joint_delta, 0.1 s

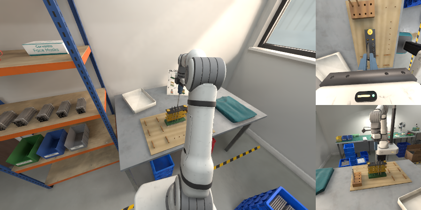R joints 17 27 79 0 74 -115, 615 -171 1135, 0 0 -100, -99 -14 0, 7. Torso joints 518. Base. Camera 7 132 1559, 75 -17 -64, -22 -98 0

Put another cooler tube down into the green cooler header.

R500501512500487500493
